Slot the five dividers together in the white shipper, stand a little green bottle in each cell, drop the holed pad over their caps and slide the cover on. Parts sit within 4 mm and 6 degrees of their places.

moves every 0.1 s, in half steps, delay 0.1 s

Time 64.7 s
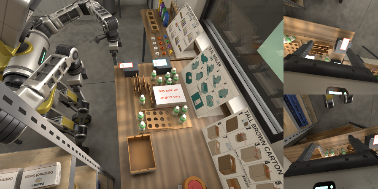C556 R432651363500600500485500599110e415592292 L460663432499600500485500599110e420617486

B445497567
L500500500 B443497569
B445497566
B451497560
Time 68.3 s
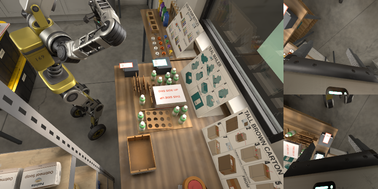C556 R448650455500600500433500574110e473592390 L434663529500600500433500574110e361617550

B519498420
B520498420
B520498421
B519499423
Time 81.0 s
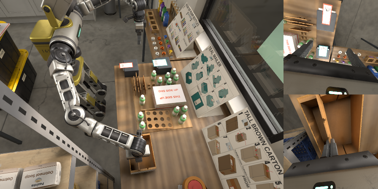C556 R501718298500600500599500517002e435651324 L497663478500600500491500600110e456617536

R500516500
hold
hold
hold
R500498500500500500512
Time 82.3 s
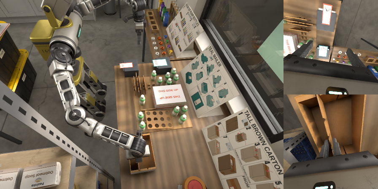C556 R502718298500600500599500517014e435651324 L497663478500600500491500600110e456617536

R500454500
R499452518
R498448550
R497456578
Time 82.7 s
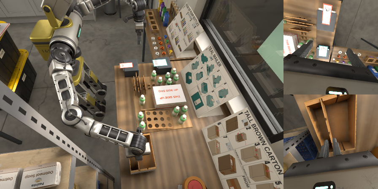C556 R501708300500600500599500517014e433647322 L497663477500600500491500600110e456617536

R496476596
R495494605
R493502608502502501500
R493504608
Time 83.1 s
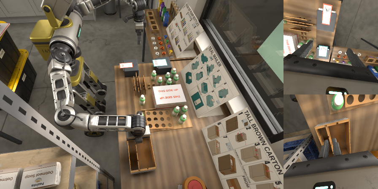C556 R501702319500600499599500517014e428645320 L497663478500600500491500600110e456617536

R496504607
R496504607502500501503
R494502606
R496502607
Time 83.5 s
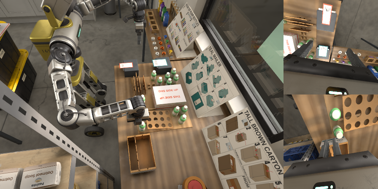C556 R500703343500600500599500516014e431647321 L497663478500600500491500600110e456617536

R496502607
R496502607
R495502605
R495502605
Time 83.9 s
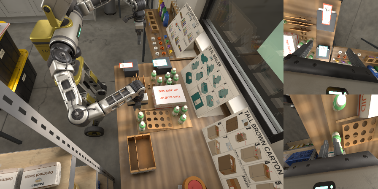C556 R499703366500600500599500516017e439653326 L497663478500600500491500600110e456617536

R494502606500502500500
R494502606
R494502606
R496502607501500498503
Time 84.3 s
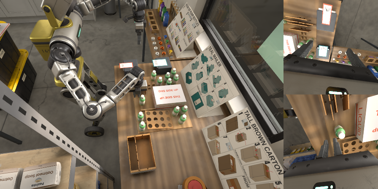C556 R497703389500600500599500515017e450659337 L497663478500600500491500600110e456617536

R497502606
R495502605e551500570
R494502606e550490572
R494502606e544496578
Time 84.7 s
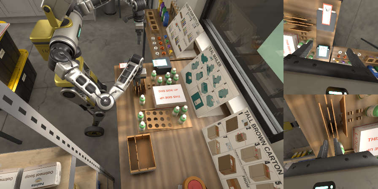C556 R496704413500600500599500515020e461662352 L497663478500600500491500600110e456617536

R494506606e535506584
R495512593e525508578
R497516571e514510562
R499516544
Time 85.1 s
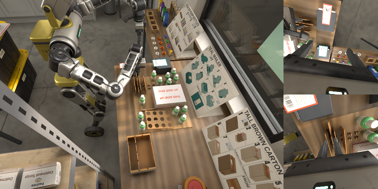C556 R495705435500600500599500515020e469663369 L497663478500600500491500600110e456617536

R499512518
R501508503
R500504500
hold
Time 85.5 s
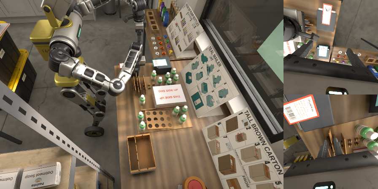C556 R495708441500600500599500515020e470664374 L497663477500600500491500600110e456617536

hold
R498518499500502500500
R497538501
R497544501
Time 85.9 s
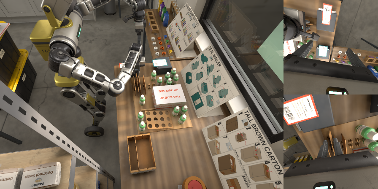C556 R495711441500600500599500514020e469665374 L497663478500600500491500600110e456617536

R500538500
R500530500
R500520500
R500510500
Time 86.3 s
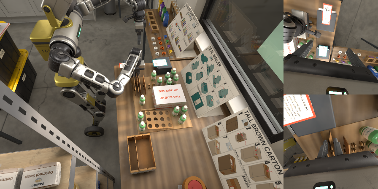C556 R495719441500600500599500514020e468668374 L497663478500600500491500600110e456617536

R500504500
hold
R500500500499500502480
hold
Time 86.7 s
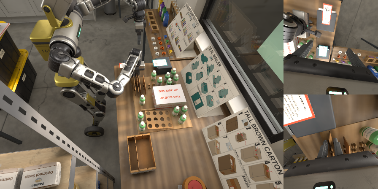C556 R495719441500600500599500514014e467668374 L497663478500600500491500600110e456617536

R500500500
hold
R500494500
R500466500
R502434497
